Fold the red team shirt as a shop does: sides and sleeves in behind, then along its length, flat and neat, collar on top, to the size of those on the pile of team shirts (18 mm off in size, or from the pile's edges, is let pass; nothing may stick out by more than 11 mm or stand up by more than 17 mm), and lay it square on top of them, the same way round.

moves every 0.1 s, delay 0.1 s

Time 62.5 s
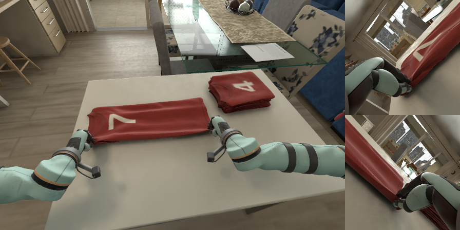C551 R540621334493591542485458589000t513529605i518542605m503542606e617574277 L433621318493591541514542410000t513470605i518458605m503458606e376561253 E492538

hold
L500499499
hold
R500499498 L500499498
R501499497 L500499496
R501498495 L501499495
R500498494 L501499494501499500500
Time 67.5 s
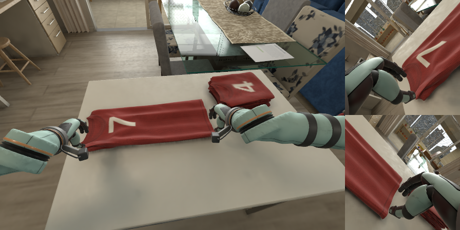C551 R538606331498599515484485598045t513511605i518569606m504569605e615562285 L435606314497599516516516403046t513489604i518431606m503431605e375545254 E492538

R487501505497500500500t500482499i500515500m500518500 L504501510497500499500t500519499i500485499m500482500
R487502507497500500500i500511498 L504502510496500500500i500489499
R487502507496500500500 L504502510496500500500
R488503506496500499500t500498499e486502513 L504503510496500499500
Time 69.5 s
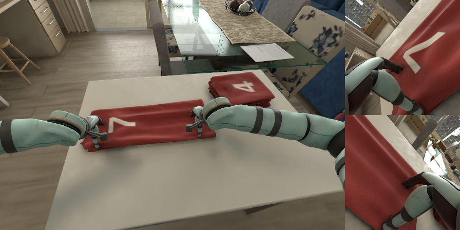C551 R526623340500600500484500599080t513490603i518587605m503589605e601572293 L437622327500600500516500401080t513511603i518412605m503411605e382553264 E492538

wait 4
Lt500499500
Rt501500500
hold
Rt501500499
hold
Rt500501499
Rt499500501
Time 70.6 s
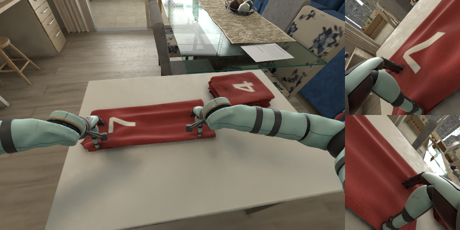C551 R526623340500600500484500599080t514489602i518588605m503589605e601572293 L437622327500600500516500401080t513510603i518412605m503411605e382553264 E492538

hold
hold
hold
hold
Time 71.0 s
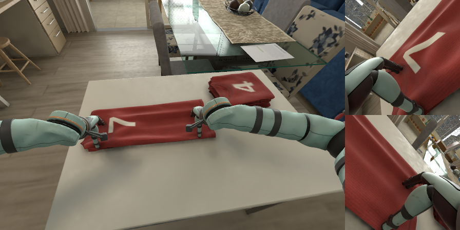C551 R526623340500600500484500599080t513489603i518588605m503589605e601572293 L437622327500600500516500401080t513510603i518413605m503411605e382553264 E492538

hold
hold
hold
hold
hold
hold
hold
Rt501500500
hold
hold
hold
hold
hold
Rt499501500
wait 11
Rt501501500
hold
hold
Rt501501500
Rt500500501
Rt500499501
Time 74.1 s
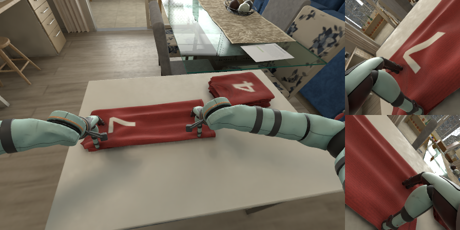C551 R526623340500600500484500599080t513491603i518588605m503589605e601572293 L437622327500600500516500401080t513510603i518413605m503411605e382553264 E492538

Rt499499500
hold
hold
R500495499 L500496499
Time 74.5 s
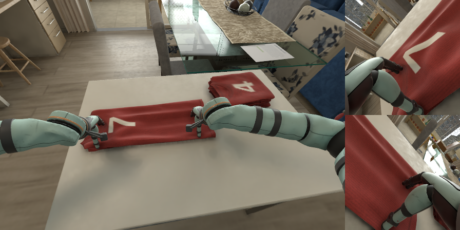C551 R526623340500600500484500599080t513490603i518588605m503589605e601572293 L437622327500600500516500401080t513510603i518413605m503411605e382553264 E492538

R500492499 L500492499
R500488499 L501488499
R500484499 L501486500500500499500
R499484499 L502485500
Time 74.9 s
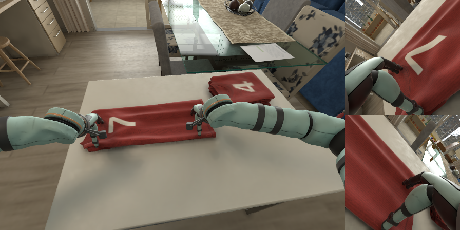C551 R526618340500600500484500599080t513490603i518588605m503589605e601570294 L437618327500600500516500401080t513510603i518413605m503411605e382551264 E492538

R496486499501499500500 L505486500
R490488499 L510488502
R485489499500500500500 L515489503
R483490499 L517491504
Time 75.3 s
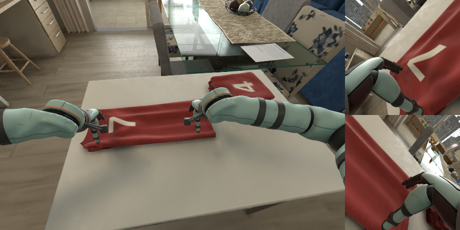C551 R522613340500600500484500599080t513490603i518588605m503589605e598568297 L441613328500600500516500401080t513510603i518413605m503411605e383549266 E492538

R481492498 L518493504
R484495498 L516495502
R489497498 L511497501
L506498500
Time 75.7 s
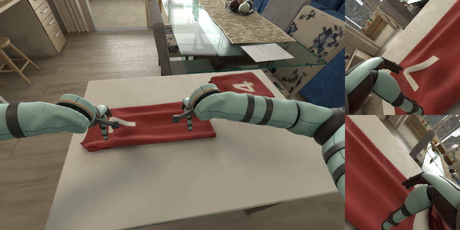C551 R516612340500600500484500599080t513490603i518588605m503589605e594568299 L448612330500600500516500401080t513510603i518413605m503411605e387549270 E492538

R499498499
L500498499
hold
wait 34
R496499498 L503499499
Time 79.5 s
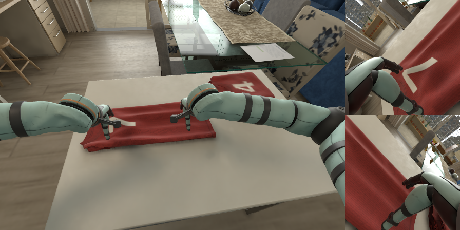C551 R515612340500600500484500599080t513490603i518588605m503589605e592569300 L448612330500600500516500401080t513510603i518413605m503411605e388549271 E492538

R492499498 L507500500
R488500499 L511501500
R485502499 L514503500
R484505498 L513505501500500501500e512503511
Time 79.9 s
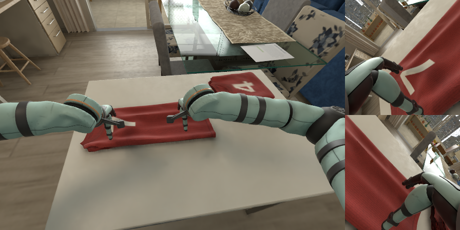C551 R511612340500600500484500599080t513490603i518588605m503589605e588570302 L452613330500600500516500401080t513510603i518413605m503411605e391551274 E492538

R486507498 L511506501
R491508499 L509508500
R494510499 L506510499
R496512500 L503511499
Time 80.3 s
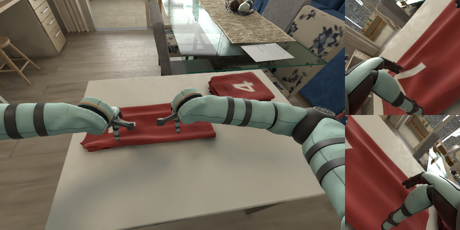C551 R506616339500600500484500599080t513490603i518588605m503589605e583573302 L456616331499600500516500401080t513510603i518413605m503411605e394553277 E492538

R497513500 L502512499
R499511500 L502510499
R500507499 L501506499
R500503499 L500502499
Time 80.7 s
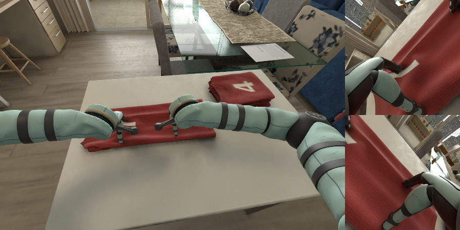C551 R505622340500600500484500599080t513490603i518588605m503589605e582576301 L457622331500600500516500401080t512510603i518413605m503410605e395556277 E492538

Lt500501500
hold
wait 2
Lt501500500
R500499499 L500500499i500498499
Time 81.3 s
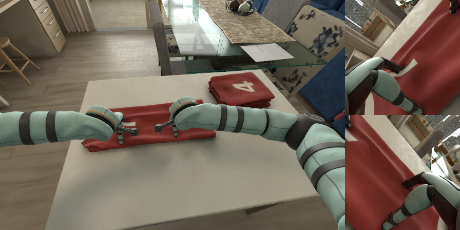C551 R504623340500600500484500599080t513490603i518588605m503589605e582576302 L457622331500600500516500401080t513511603i518413605m503410605e395557277 E492538

hold
R500500499 Li500497499
Lt500499500m500501500
L500500499
Li500497499
R501500499 L500500499t500501500
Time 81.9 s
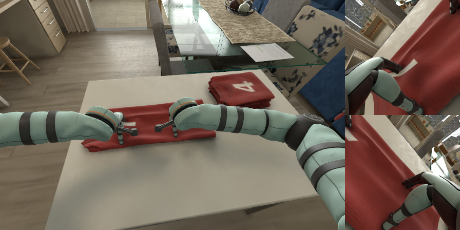C551 R504623340500600500484500599080t513490603i518588605m503590605e582577302 L457622331499600500516500401080t513510603i518409604m503410605e395557277 E492538

hold
R500499499 Li500501500
L500501499
R500500499 Li500502501
L500500499
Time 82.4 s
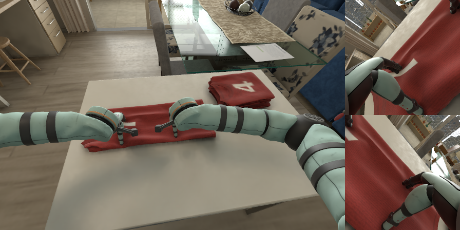C551 R504623340500600500484500599080t513490603i518588605m504590605e582577301 L457622331499600501516501401080t513511603i518410604m503410605e395557277 E492538

hold
Lt499499500
Rt501500500m500499500 Lm500502501
Rt501500499
R500498499t501499499 L500499499
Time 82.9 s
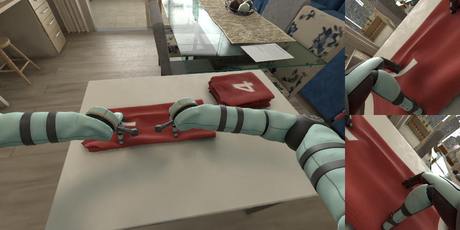C551 R504623340500600501484500599080t513489603i518588605m504590605e582577302 L457622331499600501516501401080t512510603i518411604m503410605e395557277 E492538

R501496499t500499499 L500497499
R501492499t499498499 L501493499i500501500
R500487499499501500500t499500501 L501489498499500499500t500501500
R500483499 L500485498i500499500
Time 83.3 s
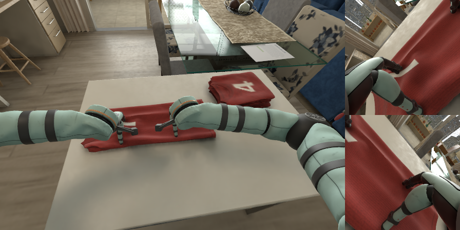C551 R505621340500600500484500599080t513488602i518588605m504589605e582576301 L457621331500600500516500401080t512510603i518412604m503411606e395556277 E492538

R499482498t500501501 L500484498i500499500m500499500
R498483496 L498484497
R495484494 L496484495
R492485492 L494485493
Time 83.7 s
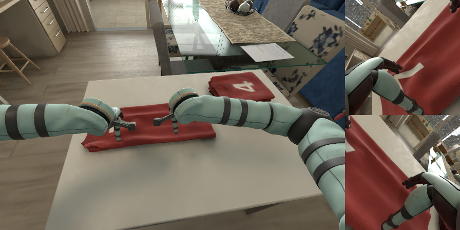C551 R503614338500600499485501599080t513489603i518588605m504589605e581572303 L456614330500600500516500401080t512511603i518411604m503411606e393551276 E492538

R491486490 L493487492
R492488490 L493488493
R494492492 L494491495
R496495495 L497494496
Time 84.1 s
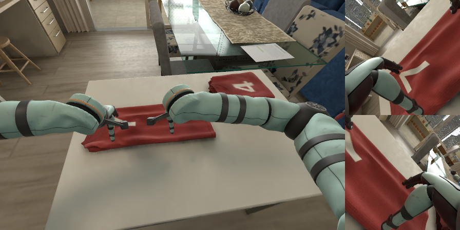C551 R500609335500600499485501599080t513489603i518588605m504589605e579570305 L453609327500600500516500401080t512511603i518411604m503411606e390548273 E492538

hold
hold
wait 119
B500499501
B499495508
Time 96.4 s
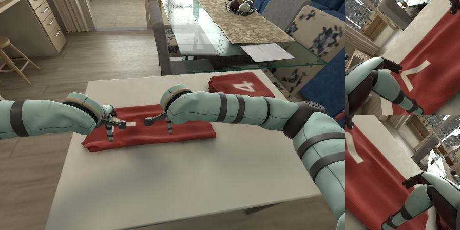C551 R500609335500600499485501599080t513489603i518588605m504589605e578570305 L453609327500600499516499401080t512511603i518411604m503411606e390548273 E492538

B497488520
B494480533
B493473545
B492467556
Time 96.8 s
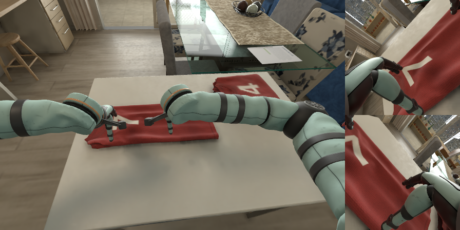C551 R500609334500600499485501599080t513489603i518588605m504589605e579570306 L453609327501600499516499401080t512511603i518411604m503411606e391548270 E492538

B490462564
B490458570
B490456573
B489456574
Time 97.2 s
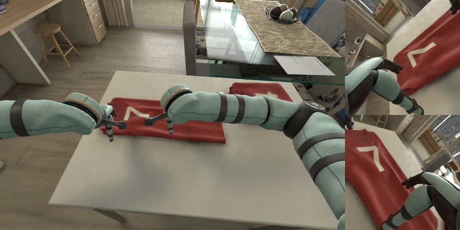C551 R500609335500600499485501599080t513489603i518588605m504589605e578570305 L453609327501600500516499401080t512511603i518411604m503411606e390548273 E492538

B489457572
B490459568
B491463561
B493469552
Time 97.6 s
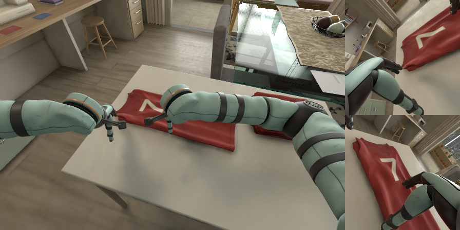C551 R499609335500600499485501599080t513489603i518588605m504589605e577570307 L453609327500600500516500401080t512511603i518411604m503411606e390548271 E492538

B494475541
B495483529
B497491515
hold
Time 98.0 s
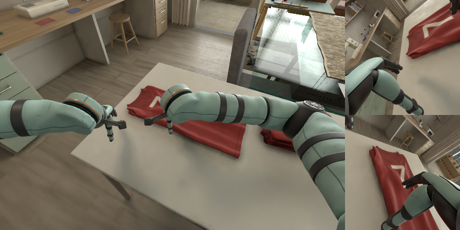C551 R499609335500600499485501599080t513489603i518588605m504589605e577570305 L452609327500600499516499401080t512511603i518411604m503411606e389548273 E492538

hold
R499498499
hold
hold
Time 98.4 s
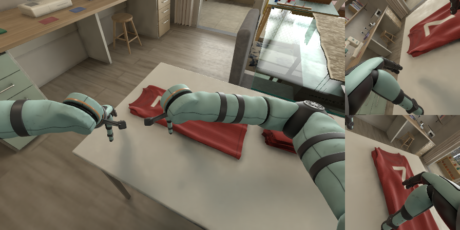C551 R500609335500600499485501599080t513489603i518588605m504589605e578570305 L453609327500600499516499401080t512511603i518411604m503411606e390548273 E492538

hold
hold
hold
hold
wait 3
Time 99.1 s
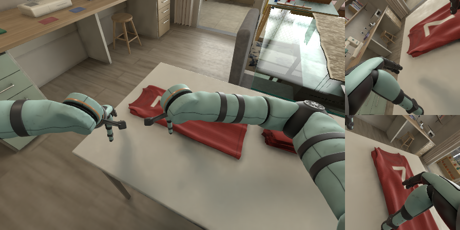C551 R500609334500600499485501599080t513489603i518588605m504589605e578570305 L453609327500600499516499401080t512511603i518411604m503411606e390548273 E492538

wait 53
R503498502500498500500t500509502i500495501m500495500 L504498500500499500500t500496501i500504501m500504499
R506498507500496500500t500515501i500490500m500490500 L509498500500498500500t500490501i500510501m500510499
R510499512500494500500t500516501i500489500m500488500 L516499502501497500500t500489501i500512501m500511500
R514499517500492500500t500511500m500488500 L522499503501496499500t500486500i500512500m500513500
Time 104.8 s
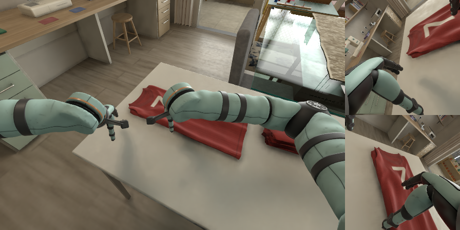C551 R501609337500600499481501598069t513499605i518580606m504583605e581570304 L455609327501600499518499402074t513505604i518418606m503417605e393548276 E492538

R517498522501489500500t500511500i500492499m500488500 L527498504501494499500t500488500i500511500m500513500
R520498525501487500500t500506500i500488500m500488500 L531498504501493499500t500487500i500511500m500512500
R521498526500486501500t500506500i500493500m500493500 L533498505501492499500t500494500i500502500m500501500
R520499525500485501500t500504500i500495500m500495500 L533498505501492499500t501481498i500511499m500505499
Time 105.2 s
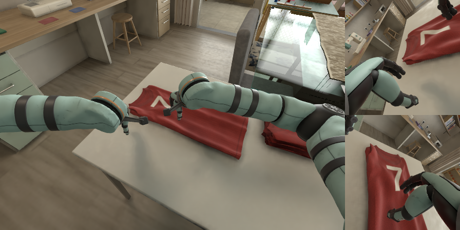C551 R508609346501600500466501594047t513510605i518571605m504570605e587569302 L466609329502600501526500403049t512492604i518430606m503430605e401549282 E492538

R519499524501484500500t500504500i500498500m500499500 L532499504501492499500t500497500i500504500m500504500
R517499523500484500500t501517497i500489499m500494499 L531499504501492498500t501489499i500509499m500506500
R515499520500484500500t500501500i500499500m500499500 L529498504501492498500t500505501i500499500m500502501
R514498518501484500500t501515497i500490498m500493499 L527498504502492499500m500501500
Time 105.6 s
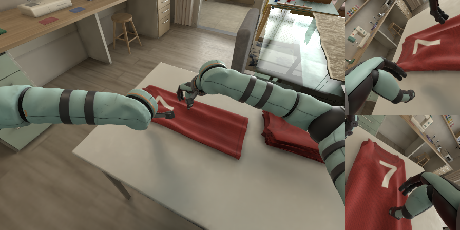C551 R516609357500600499445501584036t513516604i518564605m504565605e592568300 L480609332503600502538500407033t513482604i518437605m504435605e416550290 E492538

R512498516501484500500t499493501i500504501m500501501 L525498503502491499500
R511499514500484500500m500501500 L524498502501492498500
R509499512500484500500 L522499502501492498500t500501500
R507499509501484500500i500502500 L520499503501492499500
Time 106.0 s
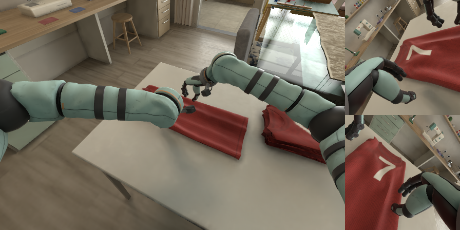C551 R522609366500600499424501565033t512517604i518563606m504563605e592568300 L493609334505600504551501414037t513485605i518436605m504436605e433549294 E492538

R505499507501484500500 L519499502501492499500
R504500505500484500500 L518498502502492498500
R502499503500485500500 L515498502502492498500
R501501501501487500500 L513499501501491498500
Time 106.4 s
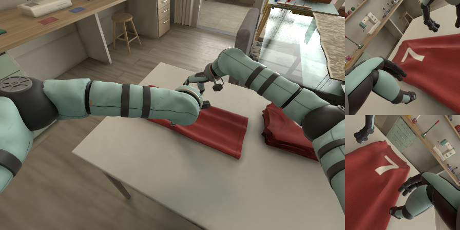C551 R524610369500600499411500545036t512515605i518564606m504564605e588569302 L501609336506600506561501421037t513486605i518436605m504436605e444549294 E492538

R499509499 L512499500501491498500
R499516499500498499500 L510498500501492499500
R500515498 L508499500501492499500
R499510498 L508500499501492499500e515497497
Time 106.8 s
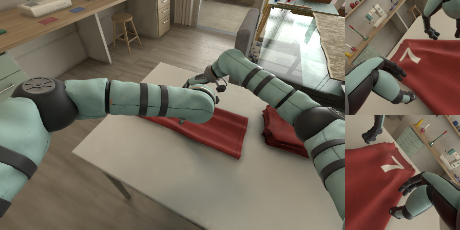C551 R524614370500600500407500537036t512515605i518564606m504564605e586571302 L506609337507599508570501429037t513486605i518436605m504436605e450549294 E492538

R499504499 L507500497501493499500e522479497
L504499499501492498500e525464494
L500499501501493498500e521472494
L499501501501495499500
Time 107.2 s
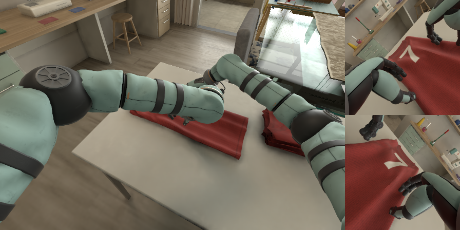C551 R524617369500600499407500537036t512515605i518564606m504564605e585573301 L509610337508599510578500438037t513486605i518436605m504436605e459540292 E492538

L499509499501497500500e508505498
L499515499e506511499
L499513499e503512500
L499509498e501508500
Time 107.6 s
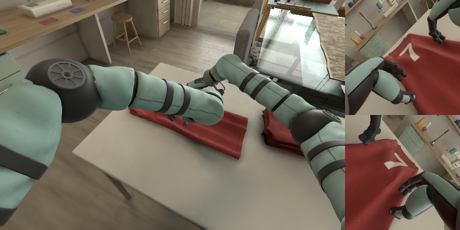C551 R524617370500600500407500537036t512515605i518564606m504564605e585573301 L509616337508599511581500442037t513486605i518436605m504436605e463540291 E492538

Le501506500
hold
L499498499
R499499498
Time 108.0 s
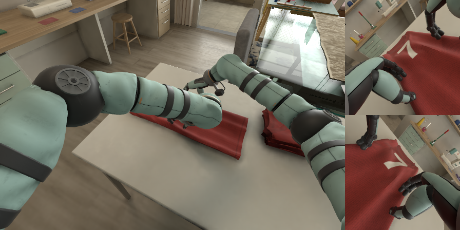C551 R524617370500600500407500537036t512515605i518564606m504564605e585573301 L509617337508599512581500442037t513486605i518436605m504436605e463541291 E492538

hold
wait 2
L498498499
hold
hold
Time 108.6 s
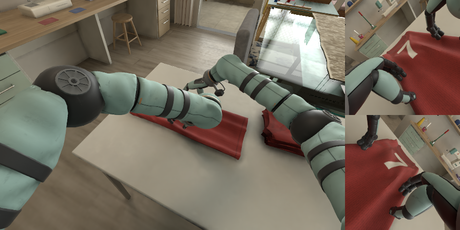C551 R524618370500600500407500537036t512515605i518564606m504564605e585573301 L509617338508599512581500442037t513486605i518436605m504436605e463541291 E492538

hold
R499500498 L499500498
R498502498 L499502498
R498503499 L499504498
R499505499 L499506498
